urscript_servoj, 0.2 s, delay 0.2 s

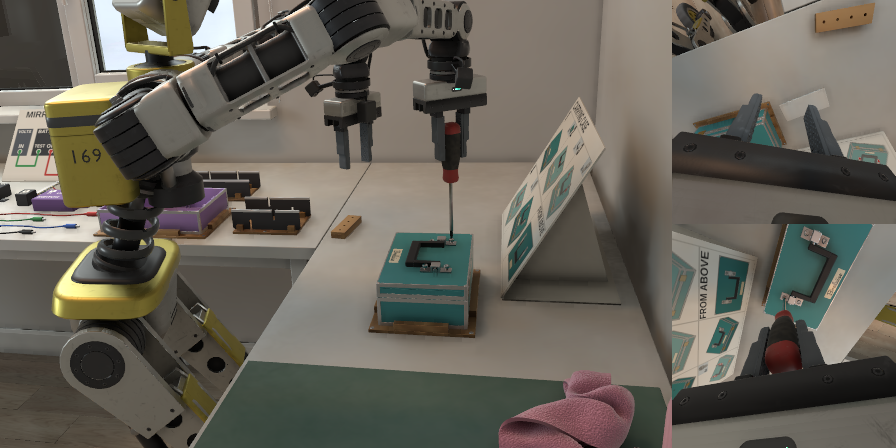R joints 116 0 -113 65 -57 82 130, 492 30 248, 1 -1 -100, -95 -31 0, 29. L joints 108 57 -100 127 101 -88 24, 341 201 201, 0 0 -100, 71 71 0, 52. Torso joints 350. Base. Camera 281 -1114 552, 1 94 -34, 100 -3 -6
servoj([2.0171, -0.0061, -1.9693, 1.1283, -1.0029, 1.4382, 2.2646]) # right
rq_move(188) # right
servoj([1.8846, 1.0007, -1.7465, 2.2247, 1.7574, -1.5439, 0.4201]) # left
rq_move(135) # left
set_torso([0.350])
set_base([0.000, 0.000, 0.0000])

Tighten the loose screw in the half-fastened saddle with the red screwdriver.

servoj([1.9520, 0.0240, -1.8465, 1.1328, -1.1204, 1.5015, 1.3540]) # right
rq_move(254) # right
set_base([0.000, 0.000, -0.0002])
